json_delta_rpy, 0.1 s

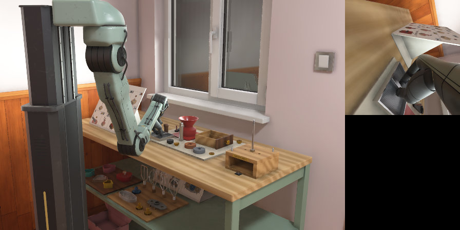R 166 642 32, 34 37 -86, -73 68 0, 0, tips 20 42 148, 22 66 150, 8 52 82, -14 49 73. Base. Camera 440 -1189 573, -11 97 -23, 99 11 0

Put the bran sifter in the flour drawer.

{"arm": {"position": {"x": -0.2, "y": -0.8, "z": 4.1}, "middle": {"middle_x": 0.0, "middle_y": 0.1, "middle_z": -2.0}, "ring": {"ring_x": 0.0, "ring_y": 0.7, "ring_z": -1.5}}}
